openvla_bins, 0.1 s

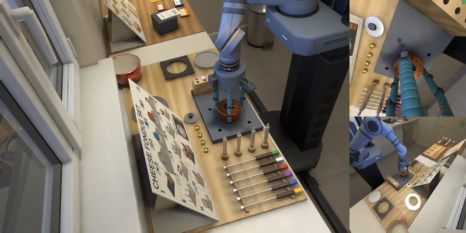R 199 -28 1071, 13 67 73, 11 -74 66, 85. Base. Camera 1662, -13 -67 -73

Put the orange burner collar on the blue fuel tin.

128 130 130 128 128 128 151 128 128 128
